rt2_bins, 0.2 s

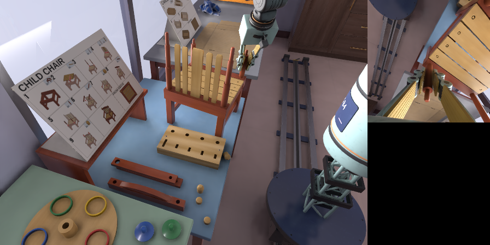R 527 -198 281, 12 -32 -94, 93 37 0, 22. Base. Camera 479 778 819, 24 -68 -70, -94 -33 0

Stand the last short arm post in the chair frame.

0 128 128 125 128 128 128 237 128 128 128
